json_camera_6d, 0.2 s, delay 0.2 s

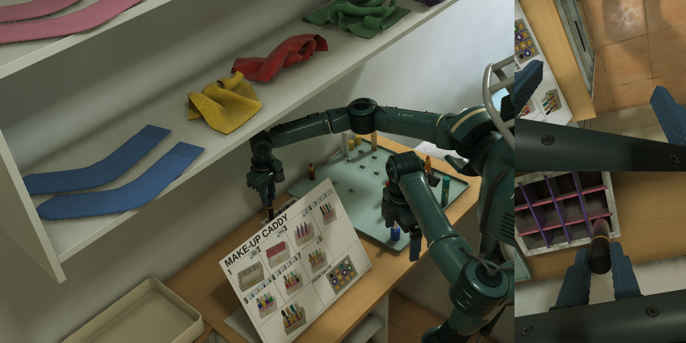R 34 82 1904, 12 78 61, -69 51 -52, 20. L 334 155 1436, 12 79 61, 28 56 -78, 110. Base. Camera 1362, -12 -79 -61
{"right": {"position": [0.034, 0.082, 1.904], "rotation": [0.713, 0.361, -0.601, -0.691, 0.506, -0.516], "gripper": 0.020}, "left": {"position": [0.334, 0.155, 1.436], "rotation": [0.952, -0.262, 0.159, 0.284, 0.559, -0.779], "gripper": 0.110}, "base": [0.000, 0.000, 0.000]}

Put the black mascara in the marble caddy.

{"right": {"position": [0.038, 0.105, 1.921], "rotation": [0.713, 0.362, -0.600, -0.691, 0.505, -0.517], "gripper": 0.000}, "left": {"position": [0.333, 0.155, 1.436], "rotation": [0.952, -0.262, 0.159, 0.284, 0.559, -0.779], "gripper": 0.110}, "base": [0.000, 0.000, 0.000]}
